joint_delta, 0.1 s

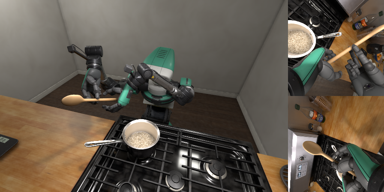R joints 130 12 -22 53 42 -107 128, 717 -151 298, 61 74 -28, 31 -55 -78, 7, tips 16 37 124, 24 60 125, 6 59 125, -10 42 56, -22 42 51. L joints 136 -2 -55 47 84 -83 119, 651 -155 240, 4 -94 -33, -67 -28 69, 42, tips 15 -18 124, 21 -75 125, 4 -75 126, -12 -76 122, -27 -78 109. Torso joints 64. Camera 1096 149 627, -79 -22 -58, -27 96 1

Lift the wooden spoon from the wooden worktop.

R498500500502500500500493t500510497i499496499m499495498r500500500l500500500 L501496492495505507501500t500500500i500500500m500500500r500500500l500500500
